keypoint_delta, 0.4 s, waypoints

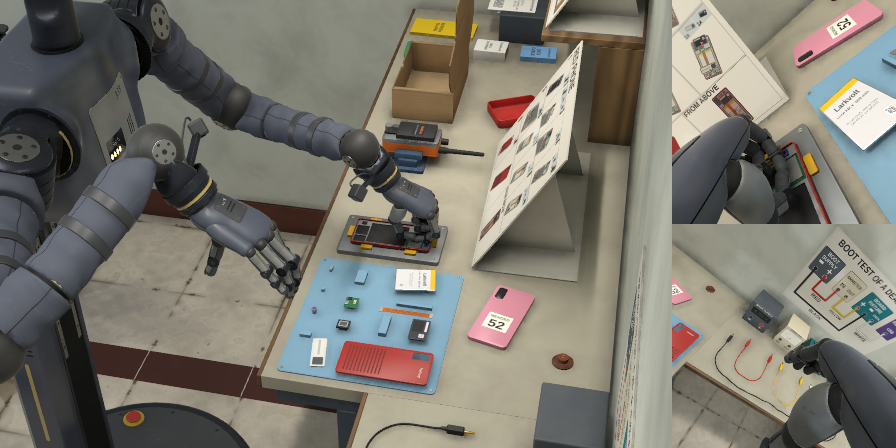R -150 972 1154, 0 100 0, 97 0 -23, 96, tips 15 -12 123, 21 106 124, 4 106 125, -13 107 122, -28 104 102. L 103 1332 1655, 3 100 -2, -97 3 25, 0, tips 17 -39 103, 20 -50 104, 7 -44 70, -10 -40 62, -21 -39 56. Base. Camera 1339, -2 61 79, 100 4 0

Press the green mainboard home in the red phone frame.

R506501500499500501499501500 L500515499490499505498501503t501498502i500499503m500500497r500499499l501500499 B500500500
